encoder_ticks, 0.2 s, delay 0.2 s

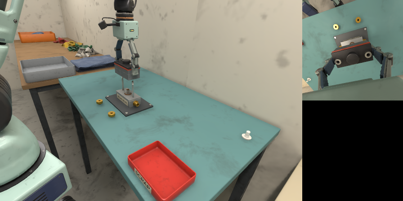R joints 20 21 35 98 -13 66 39, 499 65 1012, 0 0 -100, 34 94 0, 115. Torso joints 307. Base. Camera -9 -376 1220, 75 46 -47, 54 -84 3
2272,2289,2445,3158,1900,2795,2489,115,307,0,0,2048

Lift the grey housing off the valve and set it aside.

2190,2334,2455,3059,1875,2857,2568,106,308,0,0,2048
